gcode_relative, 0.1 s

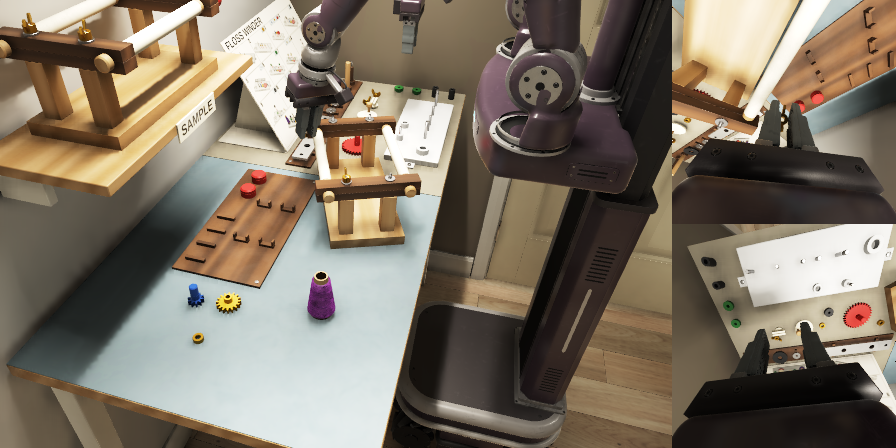R 338 -348 199, -1 0 -100, 1 100 0, 45. L 480 97 165, 19 -6 -98, 72 69 9, 15. Base. Camera 177 1026 700, 19 -76 -63, -97 -26 1

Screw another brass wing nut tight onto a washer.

T1 G91 G1 X-0.3 Y0.1 Z0.1
T2 G91 G1 X-14.2 Y5.6 Z5.9 A-2.0 B3.1 C8.5 S0.3
